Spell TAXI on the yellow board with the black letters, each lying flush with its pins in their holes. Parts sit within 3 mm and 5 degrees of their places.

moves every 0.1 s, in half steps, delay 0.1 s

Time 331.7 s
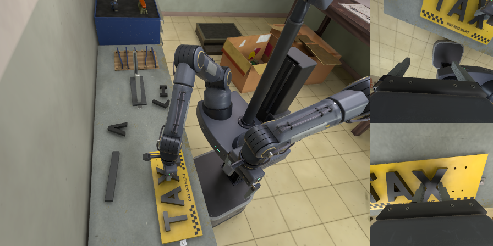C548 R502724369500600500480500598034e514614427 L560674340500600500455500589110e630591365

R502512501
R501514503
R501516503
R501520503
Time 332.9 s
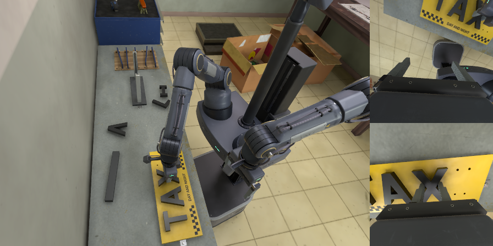C548 R502728369500600500479500598049e514616426 L560674340500600500455500589110e630591365

R501498503
hold
hold
R499476506
R501450513500498500490
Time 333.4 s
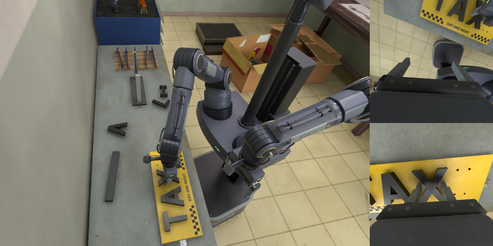C548 R502726369500600500479500598050e514615427 L560674340500600500455500589110e630591365

R499430532500490500500e499458550
R497430556500484500500e498452569
R493442584500476500500e495448585
R494466602500470500500e494456587
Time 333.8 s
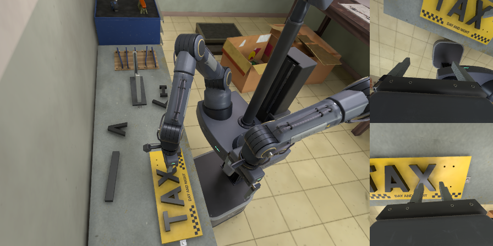C548 R502713380500600500468500595040e514605440 L560674340500600500455500589110e630591365

R491484612500468500500e491464588
R492496617500466500500
R492498617500466500500
R492500617502466501500
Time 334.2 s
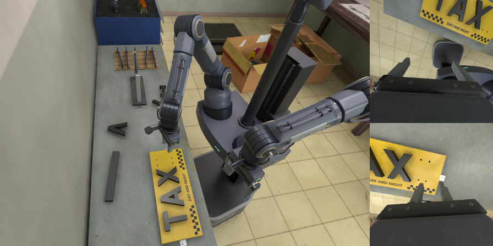C548 R500711403500600499447501585040e513598459 L560674340500600500455500589110e630591365

R491498612502468501500
R492500615503468499500
R492500615500466500500
R492500617500466500500
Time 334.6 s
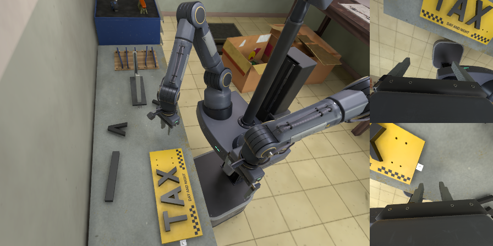C548 R498711427500600500428500569040e516594477 L560674340500600500455500589110e630591365

R491498612500466500500
R491498612503466499500
R492498615502466501500
R493500613502466501500
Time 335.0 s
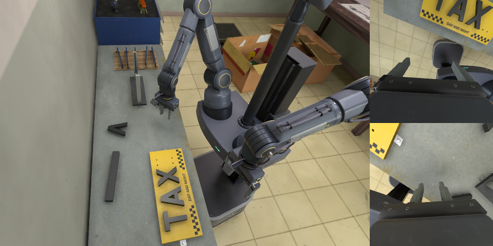C548 R496711450500600500413500550040e524592492 L560674340500600500455500589110e630591365

R493500613500466500500
R492498615500466500500
R492498615502466501500
R491498612502466501500
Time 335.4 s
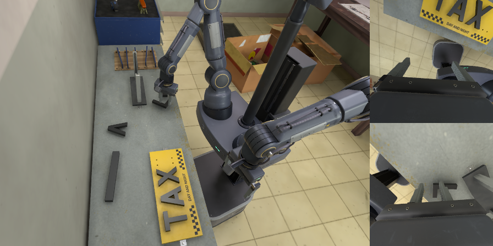C548 R494711473500600499404500528040e534590500 L560674341500600500455500589110e630591365

R491500614502466501500
R491500612502466501500
R492506610502466501500
R491516603500468500500
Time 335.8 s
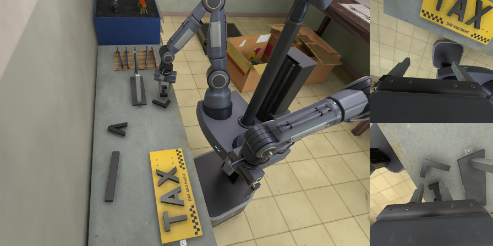C548 R492711494500600500400500508040e538590502 L560674341500600500455500589110e630591365

R493530584500474500500
R496540557502480501500
R499542532502488501500
R501534513
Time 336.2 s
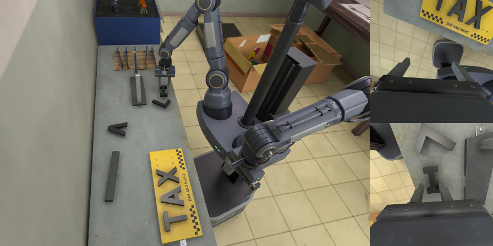C548 R491719510500600500400500491040e531593505 L560674341500600500455500589110e630591365

R500518504
hold
hold
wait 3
R502500496
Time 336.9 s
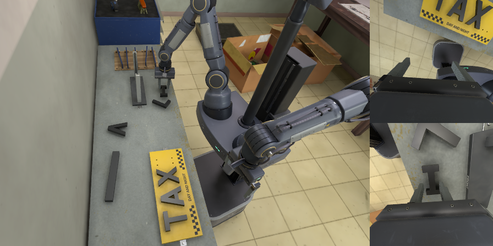C548 R491721510500600500400500490040e528594505 L560674341500600500455500589110e630591365

hold
hold
hold
R499512497500498500500
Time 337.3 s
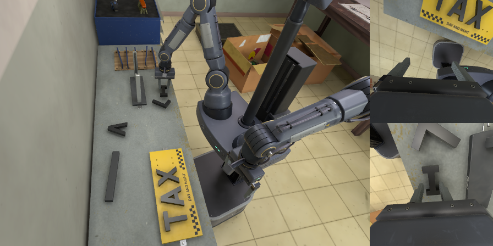C548 R491721510500600500400500490040e528594505 L560674341500600500455500589110e630591365

R498522495500496500500
R498528495
R499524497500498500460
R500516500
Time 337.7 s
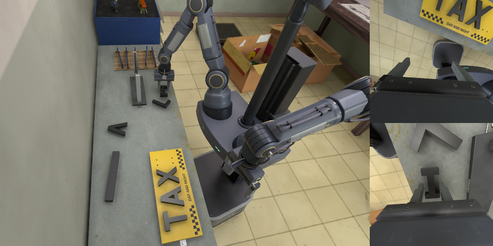C548 R490726509500600500401500489040e523597506 L560674341500600500455500589110e630591365

R502508501
hold
hold
hold
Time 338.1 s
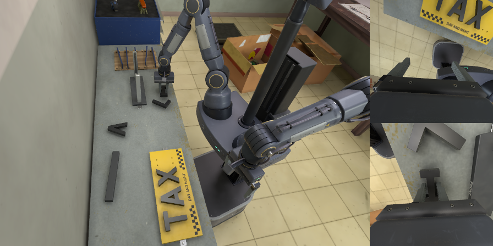C548 R490728509500600500401500488018e522598506 L560674341500600500455500589110e630591365

hold
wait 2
R502474496500502500500
R502448490500504500500
R504428467500512500500
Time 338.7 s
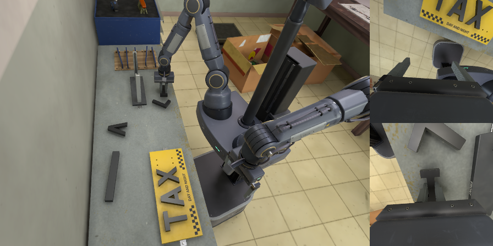C548 R490726509500600500401500489017e523597506 L560674341500600500455500589110e630591365

R507428440500520500500
R507446411500530500500
R509466392500538500500
R509488388498540499500
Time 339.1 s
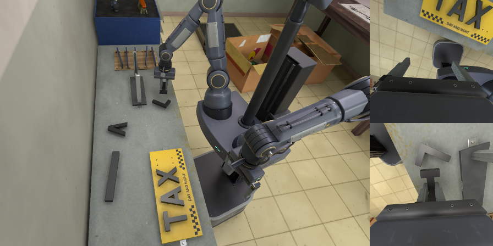C548 R491713497499600500400499502017e537590502 L560674341500600500455500589110e630591365

R509496381498542499500
R508500383498542499500
R509500381500544500500
R508500383500544500500
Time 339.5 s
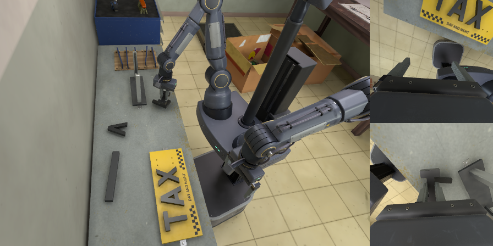C548 R493711474500600500405500531017e533591499 L560674341500600500455500589110e630591365

R507500381498544499500
R508500383497542501500
R509498381497542501500
R509498386498542499500
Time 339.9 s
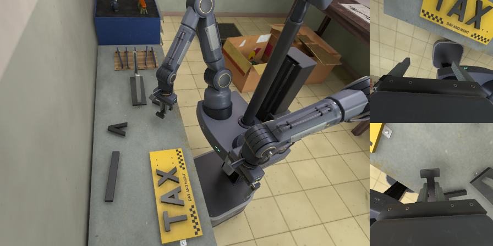C548 R494711449500600501419500558017e523592489 L560674340500600500455500589110e630591365

R508498383498544499500
R508500383500544500500
R508500383499542502500
R508500383497542501500e483520416
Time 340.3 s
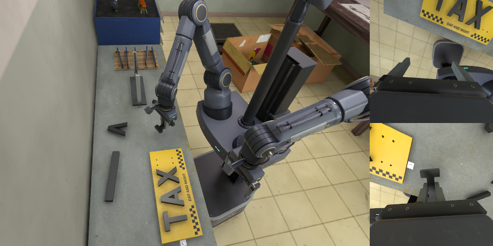C548 R496711422500600501442499582017e515595468 L560674340500600500455500589110e630591365

R508500383498542499500
R509510392498540499500
R507522400499536502500
R506538428499526502500
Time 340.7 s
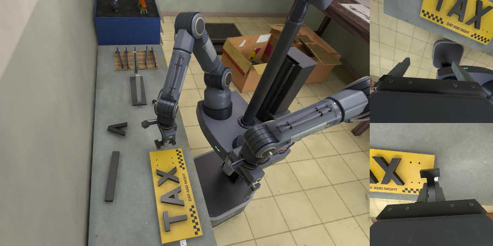C548 R498712400501600500466500594017e513599454 L560674340500600500455500589110e630591365

R503548453498516499500
R501544478498508499500
R501532494
R502516501499502502500
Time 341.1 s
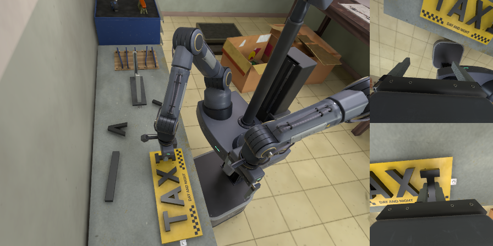C548 R498722388500600500479500598017e512607440 L560674340500600500455500589110e630591365

R501504503
hold
hold
hold
hold
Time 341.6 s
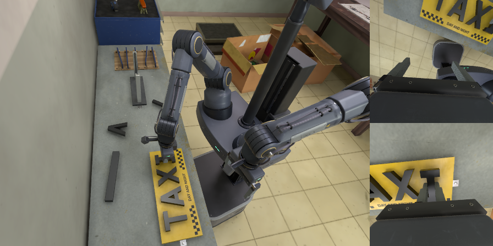C548 R498723388500600500480500598017e512607440 L560674340500600500455500589110e630591365

R500498504
hold
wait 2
R501502503
R501506503500498500500
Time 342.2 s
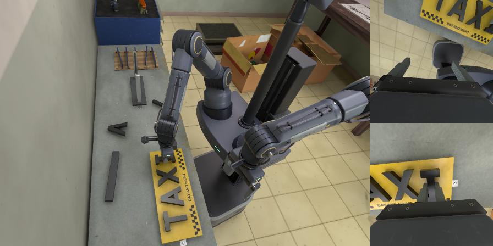C548 R498723389500600500480500598017e512607440 L560674340500600500455500589110e630591365

R501512503
R500514500
R499514502
R501516503
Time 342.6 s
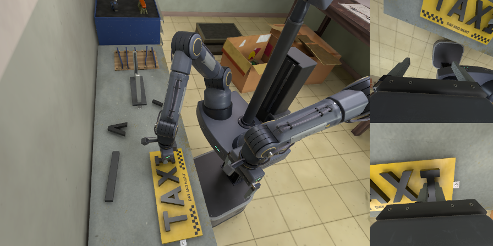C548 R498726389500600500479500598017e511608439 L560674340500600500455500589110e630591365

R501520503
R501522503
hold
hold
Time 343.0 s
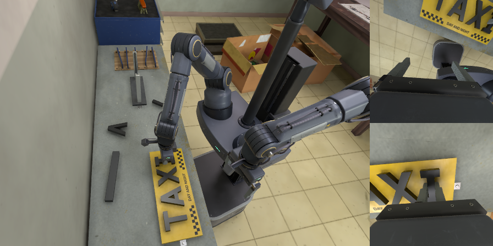C548 R498727389500600500479500598017e511609437 L560674340500600500455500589110e630591365

hold
R501508503500500500516
R501502503
R501500503
hold
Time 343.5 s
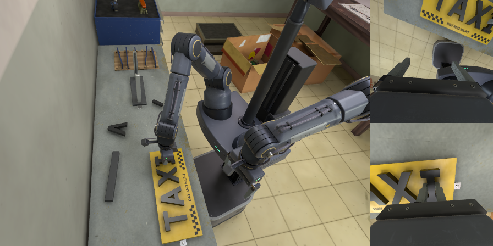C548 R498728389500600500479500598033e511609438 L560674340500600500455500589110e630591365

R501498503
hold
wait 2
R501480503
R501458503498500499540
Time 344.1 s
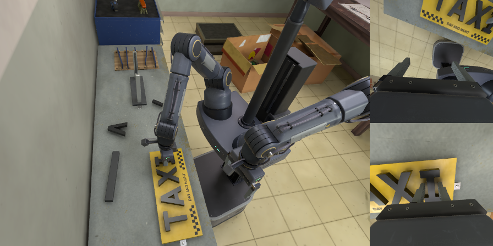C548 R498727389500600500479500598033e511608438 L560674340500600500455500589110e630591365

R505436504498500499540
R507424510500500500540
R513416519500500500540
R520420529500500500540
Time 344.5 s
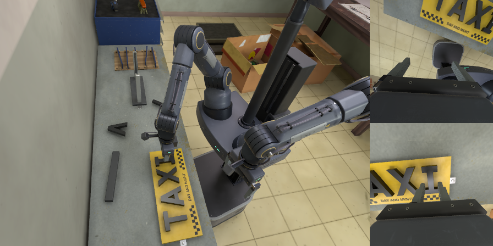C548 R499714390500600500479500598035e515601447 L560674340500600500455500589110e630591365

R523432537500500500540
R523446537500500500540
R520458533501500498539
R517470525
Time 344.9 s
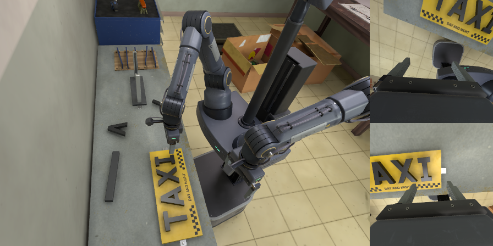C548 R503702396500600499479501598086e520595456 L560674340500600500455500589110e630591365

R511484516
hold
R501498503
hold
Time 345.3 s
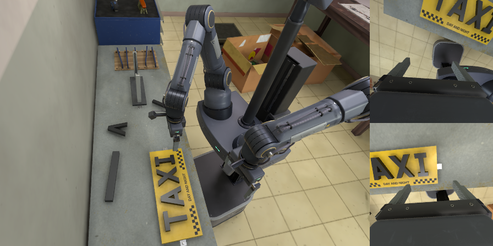C548 R505698399501600500479500598110e522593460 L560674340500600500455500589110e630591365

hold
hold
hold
hold
